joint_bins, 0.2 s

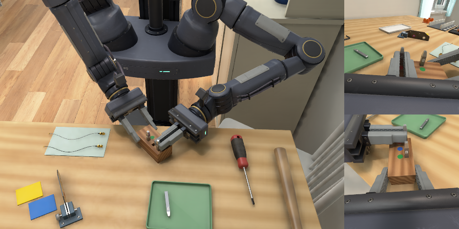R joints -15 56 -2 124 156 47 -17, 463 43 32, 58 64 -50, 74 -67 0, 49. L joints 69 89 61 118 -39 -14 105, 518 97 59, 74 -67 -11, -67 -74 0, 7. Torso joints 488. Camera 1001 182 667, -69 -8 -71, -12 99 0

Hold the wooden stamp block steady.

128 128 128 128 128 128 128 92 129 131 128 127 126 130 127 0 128
